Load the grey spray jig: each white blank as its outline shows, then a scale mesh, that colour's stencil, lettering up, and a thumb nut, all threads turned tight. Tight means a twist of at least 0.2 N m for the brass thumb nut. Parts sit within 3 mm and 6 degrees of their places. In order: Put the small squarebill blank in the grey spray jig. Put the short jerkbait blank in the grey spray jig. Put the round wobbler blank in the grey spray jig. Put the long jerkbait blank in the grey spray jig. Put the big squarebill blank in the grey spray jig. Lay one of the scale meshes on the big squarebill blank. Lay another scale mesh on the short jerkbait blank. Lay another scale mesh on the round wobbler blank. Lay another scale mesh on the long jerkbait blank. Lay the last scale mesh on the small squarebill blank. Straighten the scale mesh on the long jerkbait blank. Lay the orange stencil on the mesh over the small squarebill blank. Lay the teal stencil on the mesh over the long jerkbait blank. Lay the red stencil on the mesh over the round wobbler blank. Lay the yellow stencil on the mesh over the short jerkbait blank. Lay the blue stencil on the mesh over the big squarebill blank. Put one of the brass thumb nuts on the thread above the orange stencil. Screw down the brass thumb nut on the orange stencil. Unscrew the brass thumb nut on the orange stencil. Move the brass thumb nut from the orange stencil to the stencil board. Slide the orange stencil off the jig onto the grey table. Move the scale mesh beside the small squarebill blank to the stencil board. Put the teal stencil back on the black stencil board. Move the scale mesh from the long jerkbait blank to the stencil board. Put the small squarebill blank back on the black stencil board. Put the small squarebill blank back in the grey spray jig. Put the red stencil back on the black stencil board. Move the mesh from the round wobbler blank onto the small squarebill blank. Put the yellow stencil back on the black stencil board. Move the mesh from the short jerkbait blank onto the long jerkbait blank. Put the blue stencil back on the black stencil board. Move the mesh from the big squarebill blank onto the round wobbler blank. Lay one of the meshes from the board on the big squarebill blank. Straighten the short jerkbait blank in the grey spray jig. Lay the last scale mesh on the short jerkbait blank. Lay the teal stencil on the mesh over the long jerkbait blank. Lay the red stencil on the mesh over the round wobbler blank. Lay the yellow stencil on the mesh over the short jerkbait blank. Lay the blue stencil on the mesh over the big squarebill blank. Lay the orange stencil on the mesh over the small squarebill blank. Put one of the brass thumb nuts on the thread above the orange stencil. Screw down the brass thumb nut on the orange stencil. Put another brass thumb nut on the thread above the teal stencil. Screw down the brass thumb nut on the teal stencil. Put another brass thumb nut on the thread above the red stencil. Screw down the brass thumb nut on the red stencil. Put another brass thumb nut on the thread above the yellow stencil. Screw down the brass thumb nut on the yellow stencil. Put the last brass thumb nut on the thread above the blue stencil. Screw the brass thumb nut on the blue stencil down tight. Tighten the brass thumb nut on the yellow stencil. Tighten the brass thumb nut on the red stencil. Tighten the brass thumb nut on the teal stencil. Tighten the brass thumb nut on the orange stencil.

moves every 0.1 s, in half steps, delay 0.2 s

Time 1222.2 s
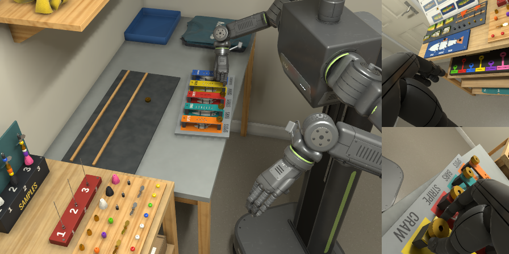C542 R530770619500600499510500401012t513522605i513556606m505536562r492534556l482532550e586690635 L538693400500600500591500542081t513510603i518411604m503410605r489410602l476412586e630668393

R503498500500560500500r500500497
R503498500498588499500t500512497i502488496m500500497l500500498
R502498501498602499500t502513497m500500497r500500498
R502498501500608500500r500500498l500500498
R500498503500610500500m500500497r500500498l501500498
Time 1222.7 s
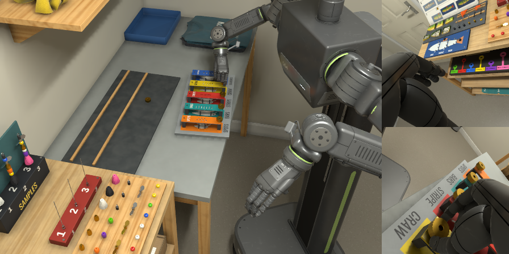C542 R530770619500600499488499401010t511523604i513554605m505536559r492534553l482533547e595691633 L538693400500600500591500543081t513510603i518411604m503410605r489410602l476412586e630668393

R500498503500610500500
R502498501500608500500m500500497r500500498l500500498
R502498501500608500500e570500455
R500498500500608500500e567516443
R500498500500610503500t504511497i502487496m500501499r500501498l500501499e568554411
